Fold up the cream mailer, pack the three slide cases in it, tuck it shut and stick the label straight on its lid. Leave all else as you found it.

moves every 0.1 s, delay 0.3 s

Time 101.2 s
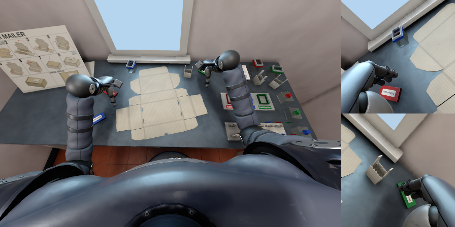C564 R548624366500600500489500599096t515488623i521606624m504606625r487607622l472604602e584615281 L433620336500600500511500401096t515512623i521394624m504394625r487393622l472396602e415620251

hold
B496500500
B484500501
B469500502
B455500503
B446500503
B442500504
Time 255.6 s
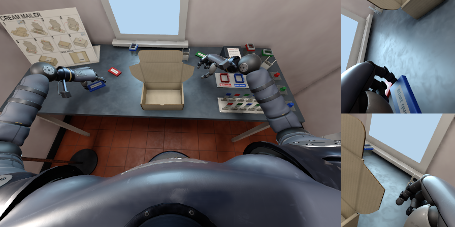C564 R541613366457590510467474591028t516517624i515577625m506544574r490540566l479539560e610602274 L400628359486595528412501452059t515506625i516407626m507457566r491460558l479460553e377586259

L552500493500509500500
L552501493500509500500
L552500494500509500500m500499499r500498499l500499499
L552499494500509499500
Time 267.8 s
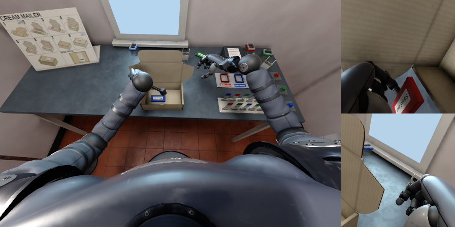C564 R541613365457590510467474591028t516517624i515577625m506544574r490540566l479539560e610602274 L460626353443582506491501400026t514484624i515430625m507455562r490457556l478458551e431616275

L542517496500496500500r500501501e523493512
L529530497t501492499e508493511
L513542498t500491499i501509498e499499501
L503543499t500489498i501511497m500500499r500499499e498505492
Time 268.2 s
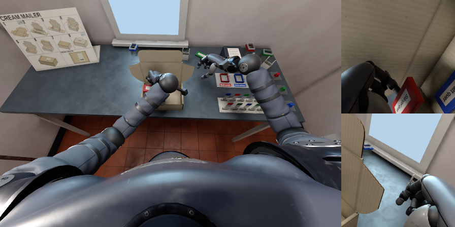C564 R541613365457590510468474591028t516517624i515577625m506544574r490540566l479539560e609602274 L480629351442582502498501400027t514484624i515429626m507455564r490457557l478458552e446614280

L500534499500500499500t501488498i502512497e500506491
L500520500t501486498i502513497l501500499
Lt501491499i501508498m500500499
Lt501492499i500507499m499500500l501500500
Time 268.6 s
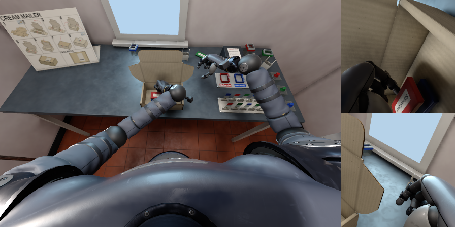C564 R541613365457590510467474591028t516517624i515577625m506544574r490540566l479539560e610602274 L484644350442582502499501400027t514484624i515430625m507455564r490457557l478458552e446614279

Lt502491499i501508498
Lt502490499i501510498
Lt501495499i501505499
Lt501500500i500499500m501500500
Lt500502500i500498500
Lt500503500i500497500
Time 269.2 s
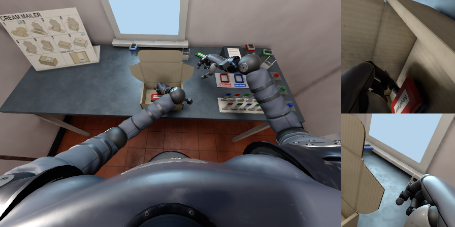C564 R541613366457590510467474591028t516517624i515577625m506544574r490540566l479539560e610602274 L484647351443582502499502400027t513484624i515429625m506455563r490457556l479458551e446615278

Lt500504500i500496500
Lt501508500i500489500m500501503r500501502l500501501
Lt501511500i500484500m500501506r500502504l500500503
Lt502507500m500502507r500503504l500501504
Lm499500506r500501505l500501502
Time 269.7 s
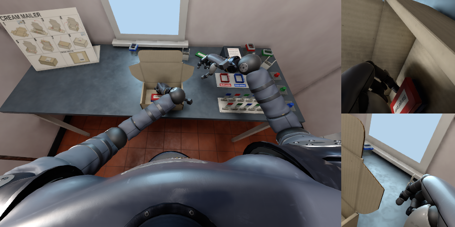C564 R541613365457590510467474591028t516517624i515577625m506544574r490540566l479539560e610602274 L484648350443582502499502400033t513488624i515425625m507455564r490457556l479458551e446615278

Lm499500505r500500504l501502504
Lr500500504l500501504
Lm500500502l500501504
L500499500r500500502l500500502
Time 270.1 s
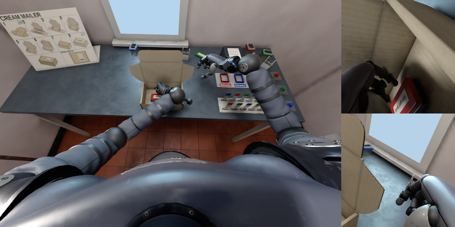C564 R541613365457590510467474591028t516517624i515577625m506544574r490540566l479539560e610602274 L484648350443582502499502400048t515496624i515410625m506456572r490459563l478460556e446615278

L500498500
L500484500r500500501
L500465500
L495453499500500498500
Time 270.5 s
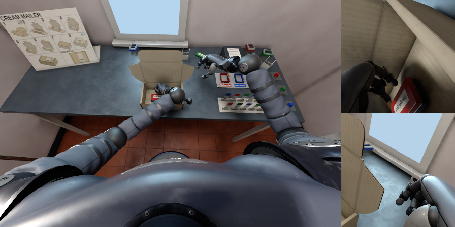C564 R541613365457590510467474591028t516517624i515577625m506544574r490540566l479539560e610602274 L484647350443582502499502400048t515496624i515410625m506456574r490459565l478461559e446615278

L488452498500502495500
L477462496500504491500e474498501
L467476495500505487500e462503491
L462487494501506485500
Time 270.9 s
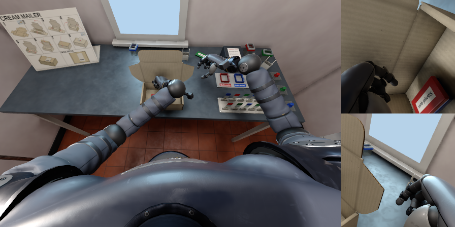C564 R541613365457590510467474591028t516517624i515577625m506544574r490540566l479539560e609602274 L482630350446584503498502400048t515496624i515410625m506456574r490460566l479461559e443613281

L462492494501507484500
L462494493501507484500
L462494494501506484500
L462495494501506484500
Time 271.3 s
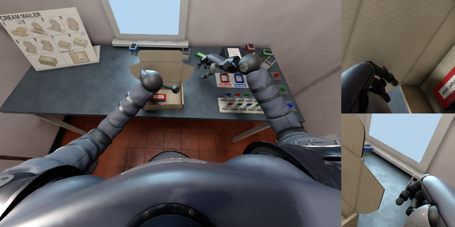C564 R541613365457590510467474591028t516517624i515577625m506544574r490540566l479539560e610602274 L470623348462592507490504401048t515496624i515410625m506456574r490460566l479461559e431614277

L462495494501506484500
L464495497500507484500
L468494501500507484500
L473494507501507484500
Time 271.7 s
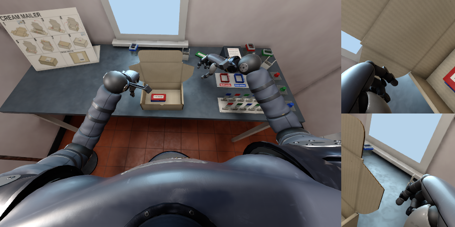C564 R541613365457590510467474591028t516517624i515577625m506544574r490540566l479539560e610602274 L454621346486598511482509402048t515496624i515410625m506456574r490460566l479461559e414615265

L477494514501506484500
L483493522501506484500
L488492529501507483500
L491491533501507483500
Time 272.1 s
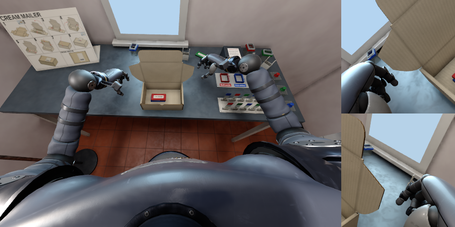C564 R541613366457590510467474591028t516517624i515577625m506544574r490540566l479539560e610602274 L441618349514598512474516405048t515496624i515410625m506456574r490460566l479461559e400611255

L493491534501506484500
L496494525501505488500
L498497512
hold
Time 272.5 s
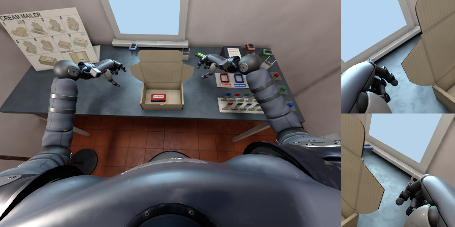C564 R541613365457590510468474591028t516517624i515577625m506544574r490540566l479539560e610602274 L438614362538592511470523408048t515496624i515410625m506456574r490460566l479461559e400608263

hold
hold
hold
hold
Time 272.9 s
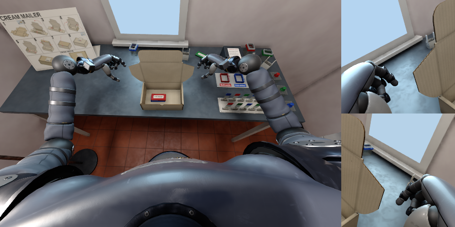C564 R541613366457590510467474591028t516517624i515577625m506544574r490540566l479539560e610602274 L437613365543590511469526408048t515496624i515410625m506456574r490460566l479461559e401608266

L500501500
hold
L500501499
hold
L500500500
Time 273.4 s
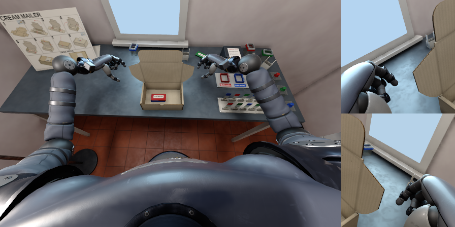C564 R541613366457590510467474591028t516517624i515577625m506544574r490540566l479539560e610602274 L437614365543590511469526408048t515496624i515410625m506456574r490460566l479461559e401608266

hold
R500501500 L500501500
Re499497497 Le501497498
Re498494496 Le502493497
Re498491495 Le503491496
Re498490494 Le503490496
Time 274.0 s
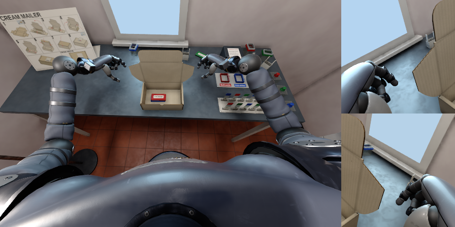C564 R541614366457590510467474591028t516517624i515577625m506544574r490540566l479539560e610602274 L437614365543590511469526408048t515496624i515410625m506456574r490460566l479461559e401607265

Re498488494 Le504488495
Re497486494 Le504486495
Re497485493 Le504485495
Re497484494 Le504484495
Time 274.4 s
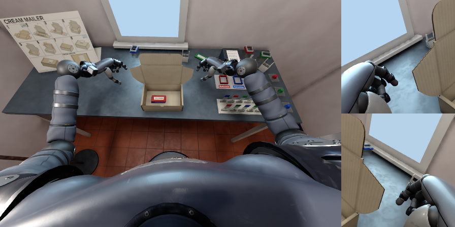C564 R541618366457590510467474591028t516517624i515577625m506544574r490540566l479539560e609604272 L437619365543590511469526408048t515496624i515410625m506456574r490460566l479461559e402609264

Re497484494 Le505484495
Re496484494 Le505484496
Re496484495 Le505483496
Re496485496 Le505484497
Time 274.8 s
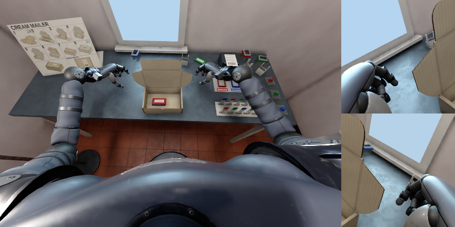C564 R541627366457590510467474591028t516517624i515577625m506544574r490540566l479539560e608606270 L437627365543590511469526408048t515496624i515410625m506456574r490460566l479461559e404611262

Re497486496 Le504486498
Re497488497 L500500500e503488498
R500499500e498490498 Le503490499
Re498493498 L500499500
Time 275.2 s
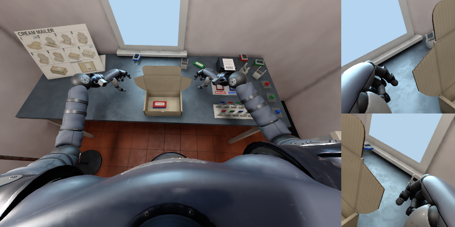C564 R541636366457590510467474591028t516517624i515577625m506544574r490540566l479539560e606608268 L437636365543590511469526408048t515496624i515410625m506456574r490460566l479461559e406613260

hold
hold
R500499500
hold
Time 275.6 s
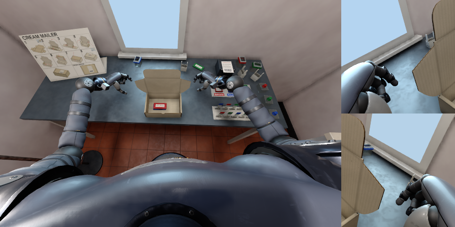C564 R541641366457590510467474591028t516517624i515577625m506544574r490540566l479539560e605609267 L437642365543590511469526408048t515496624i515410625m506456574r490460566l479461559e407614260

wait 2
R502499498500501500500 L502499499 B501500501
R503500496 L503499498 B503500504
R504500494 L504500496500501500500 B505500507
R504500492 L505501495 B507500510
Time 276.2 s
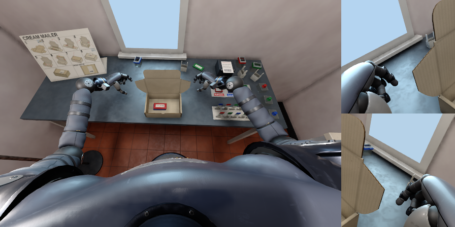C564 R541641365457590510467474591028t516517624i515577625m506544574r490540566l479539560e605609267 L437642365543590511469526408048t515496624i515410625m506456574r490460566l479461559e407614260

R506500489500501500500 L507501494500501500500 B509500512
R509500487500502500500 L509500493500502500500 B511500514
R512500484500503500500 L512500492 B513500515
R515500482500503500500 L515499492500503499500 B514500517
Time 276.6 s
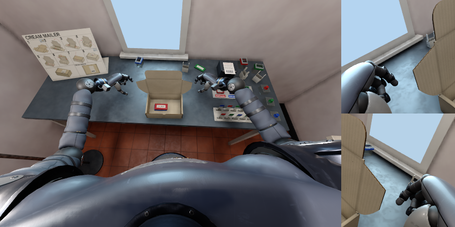C564 R543641362457590510468474591028t516517624i515577625m506544574r490540566l479539560e607608264 L439642363543590510468526409048t515496624i515410625m506456574r490460566l479461559e407615258

R516500481500503500500 L516500492500503499500 B515500519
R516500480500503500500 L517500492500503500500 B515500520
R517500479500503500500 L518500491500503500500 B516500520
R518500477500503500500 L519499491500504500500 B516500521
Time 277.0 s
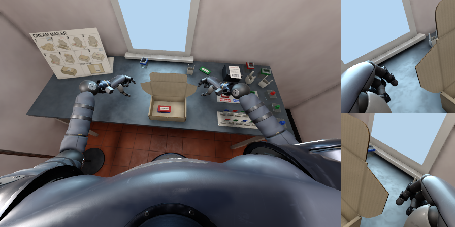C564 R549641355457590512472474593028t516517624i515577625m506544574r490540566l479539560e612606256 L445642360544590509465526410048t515496624i515410625m506456574r490460566l479461559e408616256

R519500477500503500500 L520500491500504500500 B516500521
R518501477499504500500 L520500492500504500500 B516500520
R518500478499504500500 L520500492499504500500 B515500519
R517500479500504500500 L519500493500504500500 B514500518
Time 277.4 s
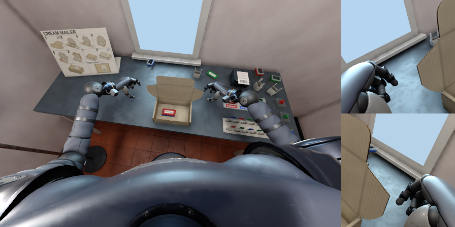C564 R555641347458589515476474594028t516517624i515577625m506544574r490540566l479539560e616602246 L452642356544590507461526411048t515496624i515410625m506456574r490460566l479461559e410617255

R516500480500503500500 L518500493500504500500 B513500516
R515500481500503500500 L517500493500504500500 B511500514
R514500484500503500500 L515499495500503500500 B509500512
R511500486500503500500 L513499496500503500500 B508500510
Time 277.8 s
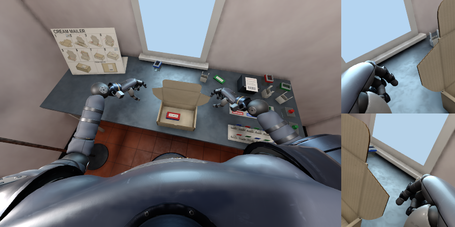C564 R564641337459589517483474595028t516517624i515577625m506544574r490540566l479539560e620595233 L461642352544590504456526414048t515496624i515410625m506456574r490460566l479461559e412618254

R509500488500503500500 L511499497 B506500507
R507500492 L509500500500502500500 B503500505
R506500494500501500500 L507500501
R505500496500501500500 L506499500500501500500
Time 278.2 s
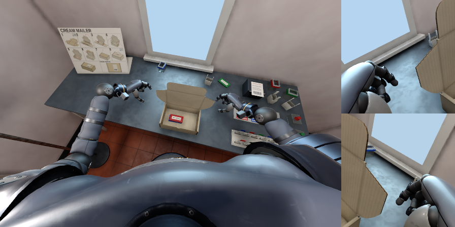C564 R569641331459590518486474596028t516517624i515577625m506544574r490540566l479539560e621592226 L467642350544590502452525416048t515496624i515410625m506456574r490460566l479461559e414619255

R504500497 L505499500500501500500
R502499499500501500500 L503500501
R501500499
hold
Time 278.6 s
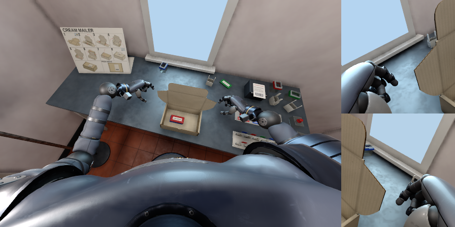C564 R572641328460589520489474596028t516517624i515577625m506544574r490540566l479539560e622589222 L470642350544590501450525417048t515496624i515410625m506456574r490460566l479461559e415619256

hold
R500500500
hold
hold
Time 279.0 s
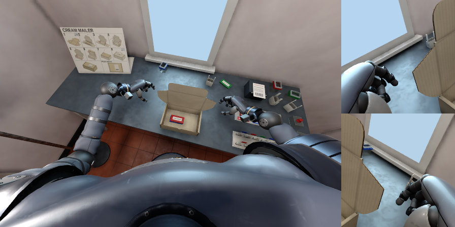C564 R572641328460589520489474596028t516517624i515577625m506544574r490540566l479539560e621589222 L471642351544590501450525417048t515496624i515410625m506456574r490460566l479461559e415619257

R509505518498506500500t500491500i500508500
R518511535497513500500t500487500i500513500
R522513544496516501500
R523513544496516501500
R523513543496515500500
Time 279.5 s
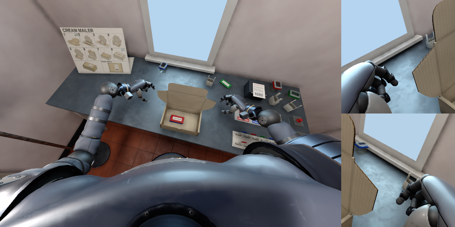C564 R575643333461590521495476597034t516513624i515581626m506544574r490540566l479539560e620592224 L471642351544590501450526417048t515496624i515410625m506456574r490460566l479461559e415619257

R522513542496515500500
R522512542496516500500
R522512543496516499500
R522513543496516499500
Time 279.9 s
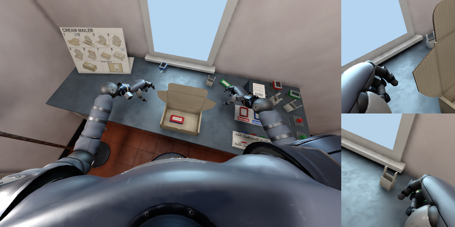C564 R586649354465591524520483596047t516504624i515589625m506544574r490540566l479539560e609608240 L471642351544590501450525417048t515496624i515410625m506456574r490460566l479461559e415619256

R522513543496516500500
R522513543496516500500
R522513543496516500500
R522514543496516499500
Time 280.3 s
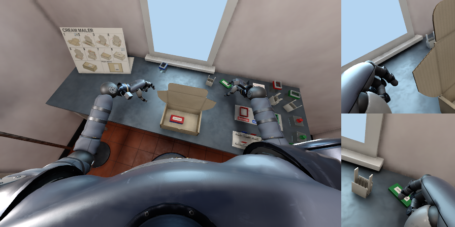C564 R594654370470592525539488591047t516504624i515589625m506544574r490540566l479539560e602614253 L471642351544590501450525417048t515496624i515410625m506456574r490460566l479461559e415619256

R521516542496516499500
R517522537496516500500
R512528530496516500500
R505528519497514499500
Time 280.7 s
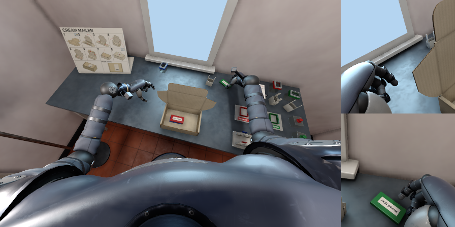C564 R604660389475594525559494580047t516504624i515589625m506544574r490540566l479539560e593614274 L471642351544590501450525417048t515496624i515410625m506456574r490460566l479461559e415619256

R499524509498510499500
R498515502
hold
hold
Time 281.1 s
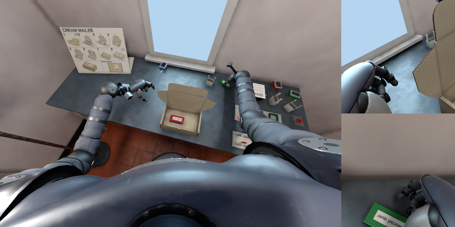C564 R608671400480595525575499566047t516504624i515589625m506544574r490540566l479539560e583608293 L471642351544590501450525417048t515496624i515410625m506456574r490460566l479461559e415619256

hold
hold
hold
R500508499500501500500t500506500i500495500
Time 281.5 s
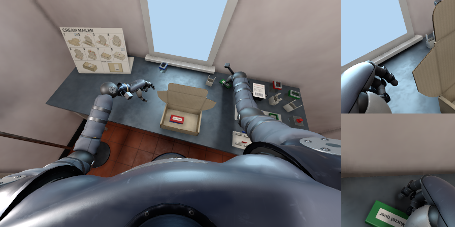C564 R607674400481595525576498565047t516504624i515589625m506544574r490540566l479539560e581607296 L471642351544590501450525417048t515496624i515410625m506456574r490460566l479461559e415619256

R499515499
R499512499500501500500t500506500
Rt500505500i500495500
Ri500495500
Rt500504500i500495500
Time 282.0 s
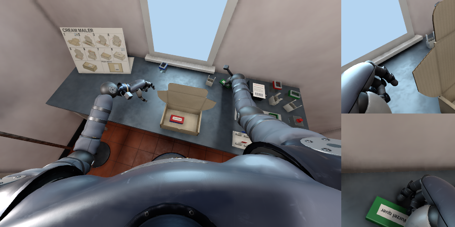C564 R607678400481595525577498564040t516510624i515585625m506544574r490540566l479539560e580606298 L471642351544590501450525417048t515496624i515410625m506456574r490460566l479461559e415619256

Rt499503500i500495500
Rt500503500i500495500
Rt500503500i500495500
Rt500504500i500495500
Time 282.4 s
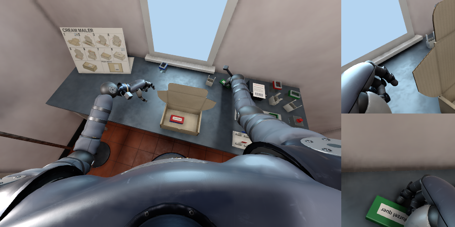C564 R607678400482595525577498563033t515514624i515580625m506544574r490540566l479539560e580606298 L471642351544590501450525417048t515496624i515410625m506456574r490460566l479461559e415619256

R500500500t500504500i500495500
Rt500504500i500495500
Rt500503500
Rt500508499i501492498m500500498r500500498l500501498
Rt501514498i502487497m500500497r500500497l500500497
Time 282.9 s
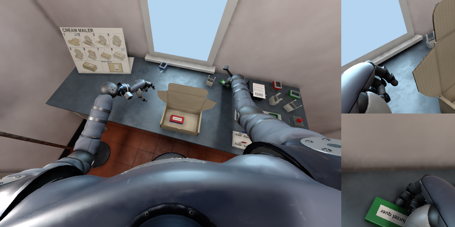C564 R607678400481595525577498563027t515517625i515573626m506544574r490540566l479539560e580606298 L471642351544590501450525417048t515496624i515410625m506456574r490460566l479461559e415619256

Rt501515498i502486497m500500497
R500498499t501516497i501486497m500500497r500500497l501500497
R497485494500499500500m500500497r500500497
R494470487t500510498i500491498m500500497r500500497l501501498
R489467475500497500500t500507499i501493499m500500497r500500497l500500498
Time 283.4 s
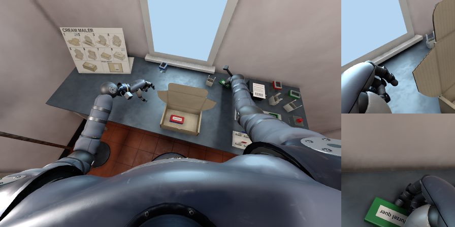C564 R607678400481595525577498563025t515518625i516572625m506544572r490540564l479539557e580606298 L471642351544590501450525417048t515496624i515410625m506456574r490460566l479461559e415619256

R483475462500495500500t500509499i501491499m500500497l500500498
R479482454500494500500t500511498i501490498m500500497r500501497l500500498
R478485453500494500500t501512498i501488497m500500497l500501498e508517448
R478487453500494500500t501514498i502487497e508512450
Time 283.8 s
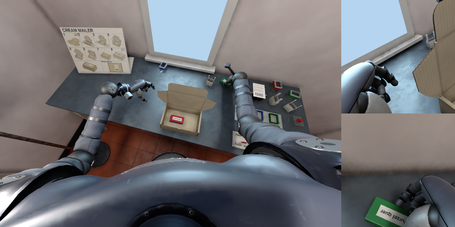C564 R605668394481595525576498565025t515518624i515572625m506544568r490540560l479540554e582613287 L471642351544590501450525417048t515496624i515410625m506456574r490460566l479461559e415619256

R478488453500494501500t501515497i502485497m500501498r499501498l500501499
R478487453500494501500l500501499
R478487453499494501500
R479488452499495500500r500502499
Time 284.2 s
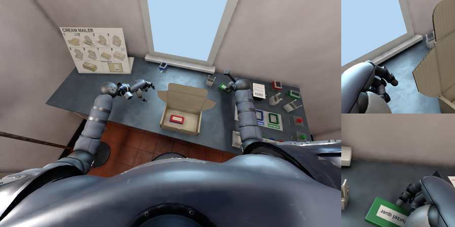C564 R596661374480595523570497571025t515518624i515572625m506544564r490541558l479540552e584621265 L471642351544590501450525417048t515496624i515410625m506456574r490460566l479461559e415619256

R480490451500494500500
R481493451500494501500
R482496450500494501500e504489451
R483498450500494500500
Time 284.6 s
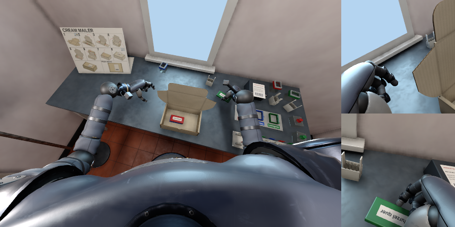C564 R585655351478595521564498577025t515518624i515572625m506545563r490542556l478541551e585622239 L471642351544590501450525417048t515496624i515410625m506456574r490460566l479461559e415619256

R484500449500494500500
R482500450499493500500
R478500453499492500500t501514498i502486497
R469500467500492501500
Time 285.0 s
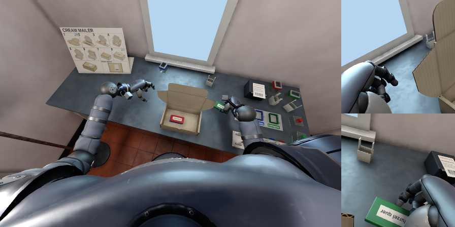C564 R578653330476595520557497582025t515518624i515572625m506545563r490543556l478541551e585616217 L471642351544590501450525417048t515496624i515410625m506456574r490460566l479461559e415619256

R458501484500491501500t501511499i501489498
R451500503500490500500t501509499i501490498
R450500516500490500500t501507499i501493499e490518525
R450500521499492500500r500500501e498519534
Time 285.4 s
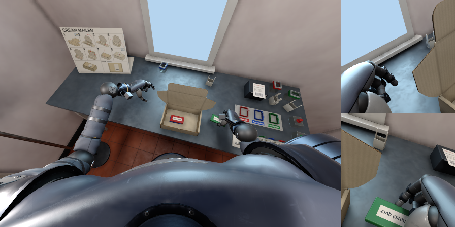C564 R566653313473595516547498588025t515518624i515572625m506545563r490543556l478541551e581611204 L471642351544590501450525417048t515496624i515410625m506456574r490460566l479461559e415619257

R451500520499492500500t500508499i501492499m500500501l500500501e498518537
R450500516500493500500t501510498i501490498e495516536
R448500513500494501500m500501500e490515533
R448502511500494501500t500508499i500493499m500500499e492512534
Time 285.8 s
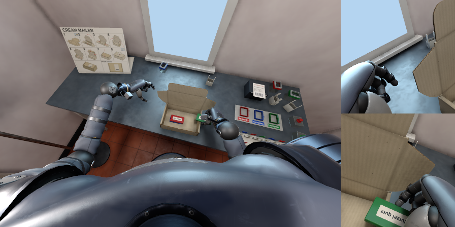C564 R545654319472595512535498594026t515518624i515572626m506545563r490543556l478541551e578619216 L471642351544590501450525417048t515496624i515410625m506456574r490460566l479461559e416619256

R449508509500495500500m500499500e493510534
R461522506500496500500i501492499m500499501e496507525
R475537503t501510499i502490498e500503516
R489541501t501511499i502488498m500501500r500500499e504500508
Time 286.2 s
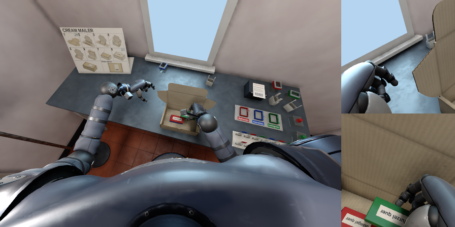C564 R523654324471595510526498597026t515518624i515572626m506545563r490543557l478541552e574624231 L471642351544590501450525417048t515496624i515410625m506456574r490460566l479461559e416619256

R497533500t501513498i501487497m500501499l500500499e503500503
R500520500t501515498i501486497
Rt501512498i501489498m500500499
Rt500508499i501493499
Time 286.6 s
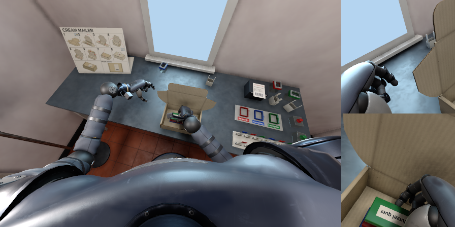C564 R513667326471595509524498597025t515518624i515572626m506544564r490543557l478541552e574625235 L471642351544590501450525417048t515496624i515410625m506456574r490460566l479461559e416619256

Rt500510498i501491498
Rt501512498i502489498
R500502500t501514497i502487497 L499500501 B499500499
R499501502500499500500t501515497i502485497 L498500502 B498500497
